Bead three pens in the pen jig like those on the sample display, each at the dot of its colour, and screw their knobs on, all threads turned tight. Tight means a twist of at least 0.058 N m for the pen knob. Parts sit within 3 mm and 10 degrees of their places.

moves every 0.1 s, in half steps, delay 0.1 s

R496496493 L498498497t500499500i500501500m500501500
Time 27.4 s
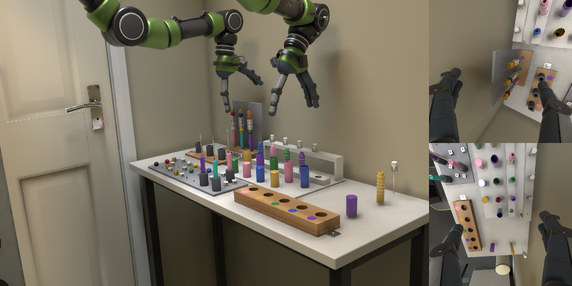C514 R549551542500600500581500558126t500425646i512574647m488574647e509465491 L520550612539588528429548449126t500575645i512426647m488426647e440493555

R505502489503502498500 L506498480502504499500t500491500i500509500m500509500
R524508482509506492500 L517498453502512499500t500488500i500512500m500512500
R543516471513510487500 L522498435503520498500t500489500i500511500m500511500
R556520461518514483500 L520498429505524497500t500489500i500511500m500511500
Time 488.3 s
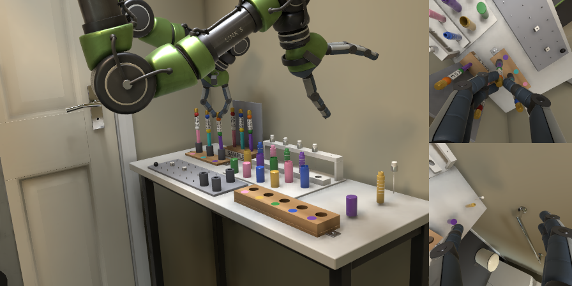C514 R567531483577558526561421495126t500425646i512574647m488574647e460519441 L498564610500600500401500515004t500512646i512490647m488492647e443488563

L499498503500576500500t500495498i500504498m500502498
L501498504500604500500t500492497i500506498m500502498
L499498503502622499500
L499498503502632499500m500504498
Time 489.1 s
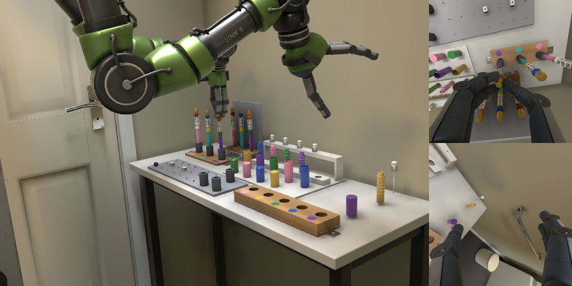C514 R567531483577558526561421495126t500425646i512574647m488574647e460519441 L499564611500600499475501597002t500511645i512490647m488492646e429503552

L500498500502636499500i500507497
L498498501502636499500
L500498500503614498500
L498498501503572498500
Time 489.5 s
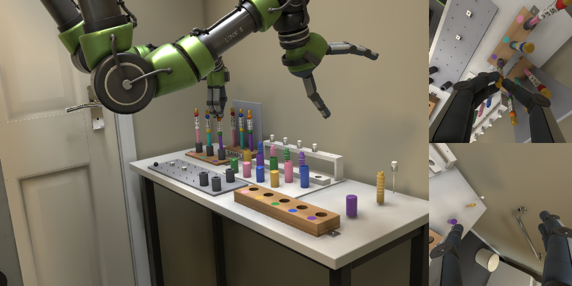C514 R567531483577558526561421495126t500425646i512574647m488574647e460519441 L499564611499600499549501587002t500511645i512491646m488492646e419509549

Lt500494498i500505498m500504498
Lt500495498i500504498
Lm500503499
hold
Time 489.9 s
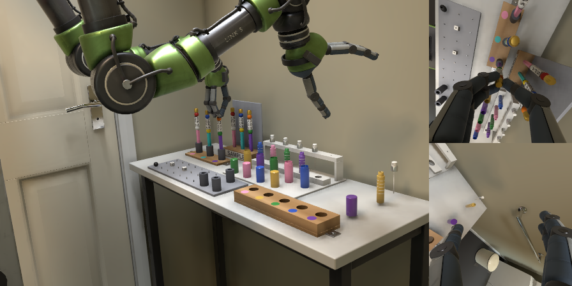C514 R567531483577558526561421495126t500425646i512574647m488574647e460519441 L500564611500600501567499574003t500511645i512490646m488492646e416511549

L497498499499498498500t500496499i500504499
L497498499499482498500t500499500i500501500m500501500
L496498501498458501500t500501500i500499500m500499500
L496498501498422501500t500502500i500498500m500498500
L496498501498390501500t500503500i500497500m500497500
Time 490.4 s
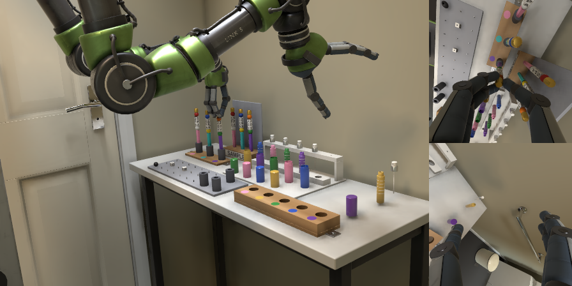C514 R567531483577558526561421495126t500425646i512574647m488574647e460519441 L499564611500600500557500582005t500512645i512489647m488491647e417510549

L496498501500368500500
L497498499503358501500
L496498501503356501500i500498500m500497500
L497496499501356502500i500499500m500497500
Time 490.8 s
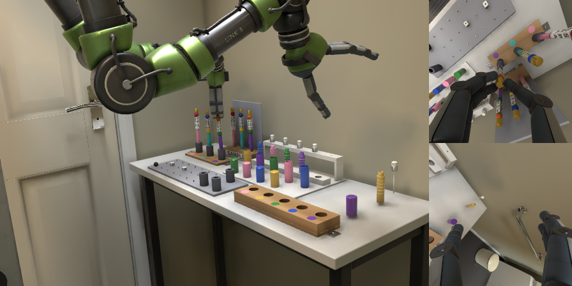C514 R567531483577558526561421495126t500425646i512574647m488574647e460519441 L499564611500600499489501599010t500515645i512487647m488489647e427505551

L494496499501356502500t500501500
L496496498501356502500
L493496497501356502500
L493496497501364502500
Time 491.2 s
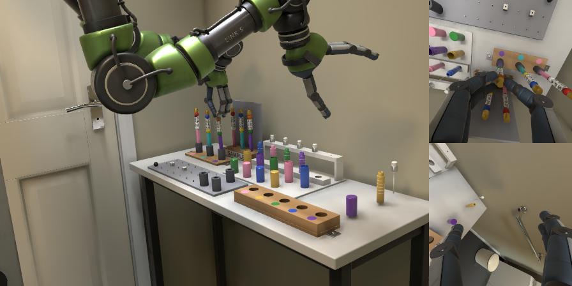C514 R567531483577558526561421495126t500425646i512574647m488574647e460519441 L499564611501600500420501561012t500515645i512486647m488486647e439494559

L493496497499400503500
hold
hold
hold
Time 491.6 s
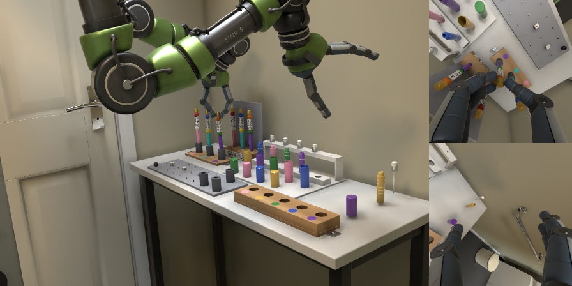C514 R567531483577558526561421495126t500425646i512574647m488574647e460519441 L498564610500600500401500512013t500516645i512486647m488486647e444486564

hold
hold
Lt500495500i500506500m500505500
L497498499501504497500
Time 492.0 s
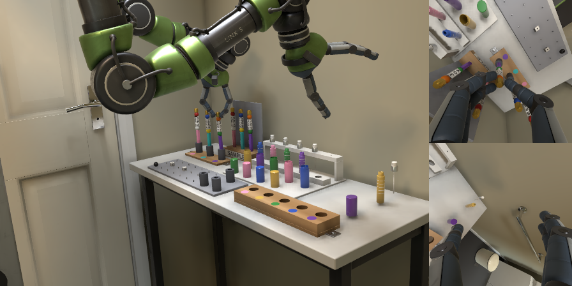C514 R567531483577558526561421495126t500425646i512574647m488574647e460519441 L498564610500600500401500511012t500516645i512486647m488486647e444486564

L496498498501506497500t500495500m500505500
L496498498500510500500t500499500i500506500m500506500
L497498499500532500500t500498499i500502499m500502499
L500498500500558500500t500495498i500504498m500504498
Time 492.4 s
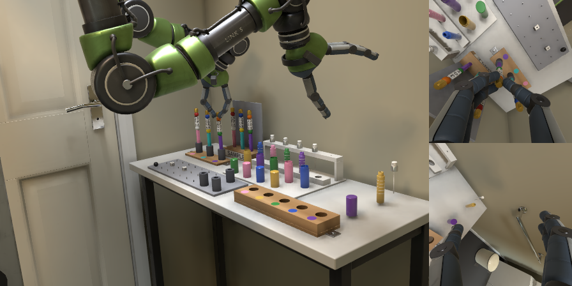C514 R567531483577558526561421495126t500425646i512574647m488574647e460519441 L498564610500600500402500517005t500513646i512491648m488491647e443488563

L501498502500592500500t500491496i500506497m500505497
L501498502502614499500t500490496i500507497m500506497
L499498503502628499500m500506497
L498498501502634499500i500507497
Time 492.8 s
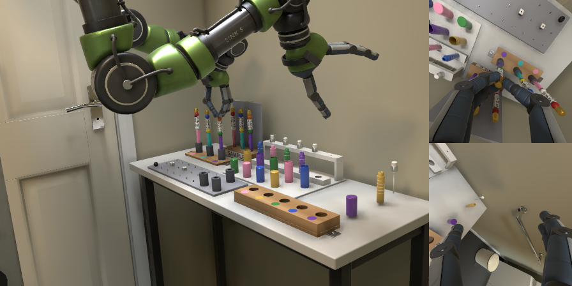C514 R567531483577558526561421495126t500425646i512574647m488574647e460519441 L499564611501600499426501568002t500510645i512491647m488492646e436497557

L498498501503636501500
L500498500503636501500i500508497m500505498
L500498500503636501500
L500498500502636499500
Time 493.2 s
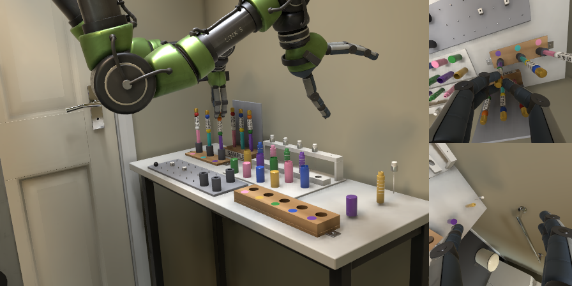C514 R567531483577558526561421495126t500425646i512574647m488574647e460519441 L499564611500600499494501600001t500510645i512492647m488492646e425506551

L500498500502636499500
L500498500502630499500
L501496502503594498500
hold
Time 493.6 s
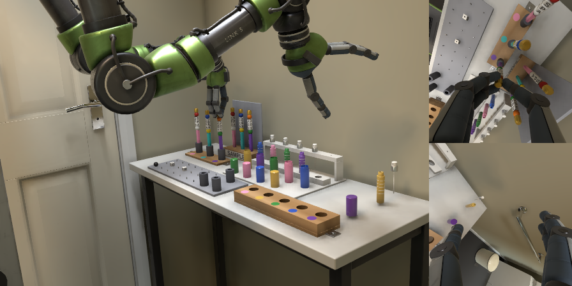C514 R567531483577558526561421495126t500425646i512574647m488574647e460519441 L500564611499600500561501579001t500510645i512492647m488492646e417510549

L498498501501520497500
L497498499
hold
hold
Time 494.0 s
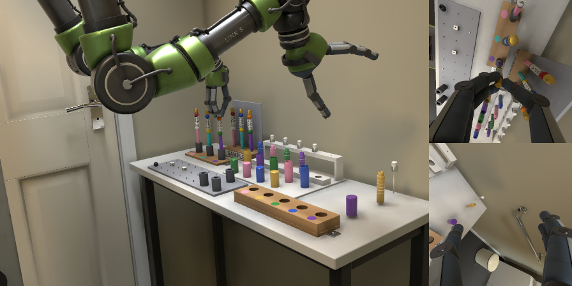C514 R567531483577558526561421495126t500425646i512574647m488574647e460519441 L500564611500600500568500574001t500510645i512492647m488492646e416511549

hold
L497498499500480500500t500496498i500504498m500502499
L497498499500456500500t500499500i500501500m500501500
L496498498500420500500t500502500i500498500m500498500
L494500499500390500500t500503500i500497500m500497500
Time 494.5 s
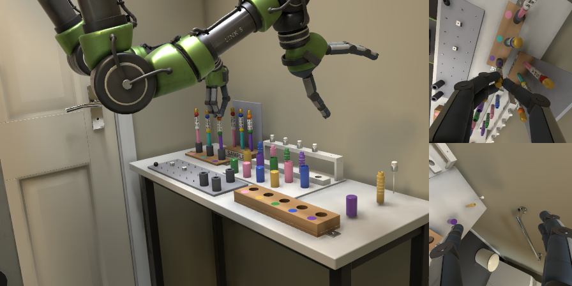C514 R567531483577558526561421495126t500425646i512574647m488574647e460519441 L500564611500600499552500585004t500512645i512491647m488491646e418510549

L494498499500368500500t500504500i500496500m500496500
L496498501501358502500
L496496501501356502500t500501500m500498500
L496496501501356502500i500497500
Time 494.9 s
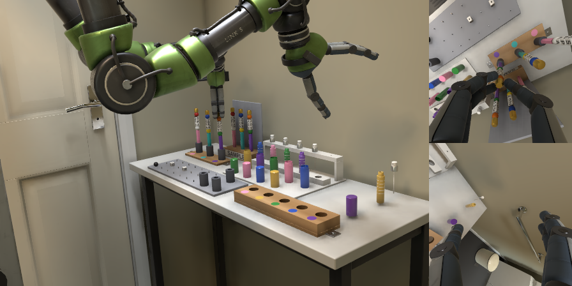C514 R567531483577558526561421495126t500425646i512574647m488574647e460519441 L499564611500600499489501599011t500515645i512487647m488487646e424507550

L496496501501356502500t500501500i500498500m500499500
L496498498501356502500
L496498498501356502500
L493496497501362502500m500499500
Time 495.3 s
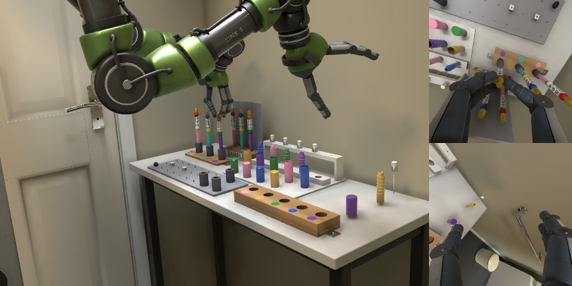C514 R567531483577558526561421495126t500425646i512574647m488574647e460519441 L499564611501600500415501552013t500516645i512485647m488486646e439494559

L493494497499400503500
hold
hold
L494498499500496500500
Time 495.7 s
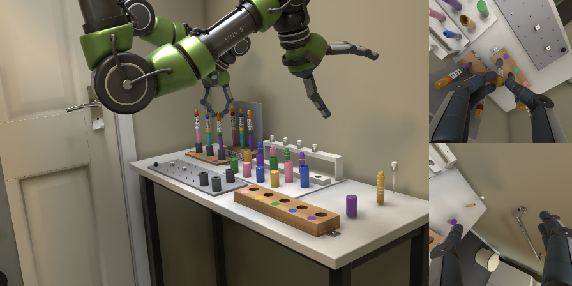C514 R567531483577558526561421495126t500425646i512574647m488574647e460519441 L499564610500600500401500512013t500516645i512485647m488486646e444487564

L497498499
hold
hold
Lt500495500i500506499m500504500
L497498499500504500500
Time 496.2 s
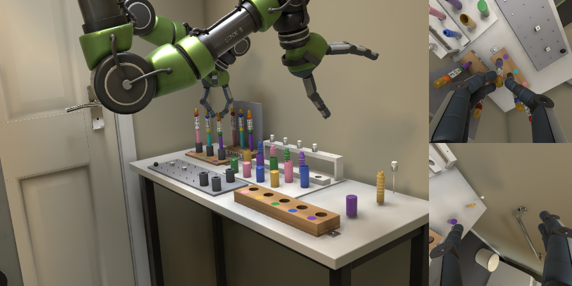C514 R567531483577558526561421495126t500425646i512574647m488574647e460519441 L498564610500600500401500511013t500516645i512485647m488486646e444486564

Lt500495500m500504500
L496498498500510500500t500495500i500505500m500505500
L497498499500532500500t500501500i500499500
L497498499499560498500t500498499i500501499m500501499
